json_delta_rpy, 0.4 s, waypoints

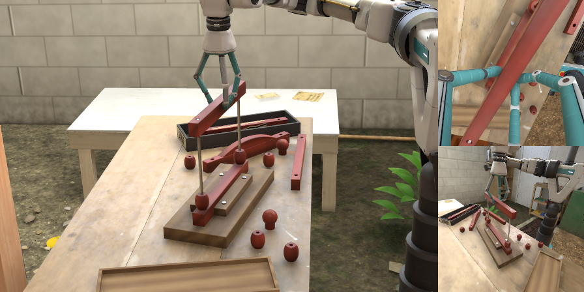R 514 -232 1015, 0 0 -100, -93 36 0, 16, tips 0 -22 198, 4 10 195, -3 10 195. Base. Camera 494 1457 1612, 2 -92 -39, -100 0 -4

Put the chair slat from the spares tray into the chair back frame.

{"arm": {"position": {"x": 0.0, "y": 0.5, "z": -112.9}, "rotation": {"roll": 0.0, "pitch": -0.1, "yaw": 0.0}, "grip": 0.24, "thumb": {"thumb_x": 0.0, "thumb_y": 41.9, "thumb_z": -17.0}, "index": {"index_x": -30.0, "index_y": -27.8, "index_z": -22.0}, "middle": {"middle_x": 29.5, "middle_y": -28.4, "middle_z": -21.0}}, "base": {"forward": -0.1, "left": 0.0, "turn_left": 0.0}}
